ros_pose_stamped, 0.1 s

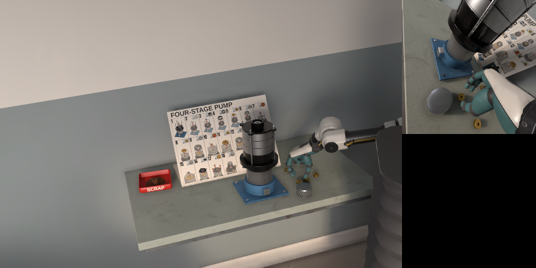R 368 -431 47, 0 0 -100, 97 -24 0, 31, tips 15 24 124, 24 70 125, 6 70 125, -10 40 66, -22 39 59. Base. Camera 247 947 880, 31 -85 -43, -95 -30 -9
pose: {position: {x: 0.3680, y: -0.4308, z: 0.0466}, orientation: {x: 0.788, y: 0.616, z: -0.001, w: 0.001}}
gripper: {position: 0.0309}
thumb: {thumb_x: 0.0150, thumb_y: 0.0242, thumb_z: 0.1245}
index: {index_x: 0.0241, index_y: 0.0700, index_z: 0.1249}
middle: {middle_x: 0.0060, middle_y: 0.0701, middle_z: 0.1251}
ring: {ring_x: -0.0096, ring_y: 0.0402, ring_z: 0.0660}
little: {little_x: -0.0216, little_y: 0.0392, little_z: 0.0592}
base: {forward: 0.0000, left: 0.0000, turn_left: 0.000}

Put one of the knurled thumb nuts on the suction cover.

pose: {position: {x: 0.3680, y: -0.4304, z: 0.0423}, orientation: {x: 0.788, y: 0.615, z: -0.001, w: 0.001}}
gripper: {position: 0.0313}
thumb: {thumb_x: 0.0152, thumb_y: 0.0239, thumb_z: 0.1245}
index: {index_x: 0.0241, index_y: 0.0702, index_z: 0.1250}
middle: {middle_x: 0.0060, middle_y: 0.0703, middle_z: 0.1251}
ring: {ring_x: -0.0096, ring_y: 0.0402, ring_z: 0.0661}
little: {little_x: -0.0215, little_y: 0.0392, little_z: 0.0592}
base: {forward: 0.0000, left: -0.0001, turn_left: 0.000}
